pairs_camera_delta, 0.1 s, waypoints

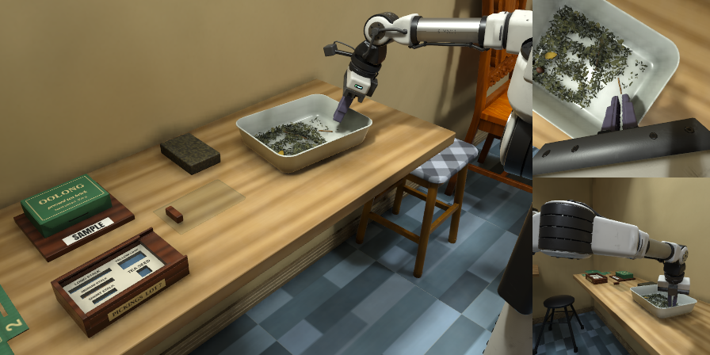R 174 -149 1177, -33 75 58, 15 -56 81, 6. Base. Camera 1375, -1 -82 -57

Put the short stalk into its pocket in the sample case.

position x=-12 y=+4 z=+5 grip=+2 | base forward=+0 left=+0 turn_left=+0.0
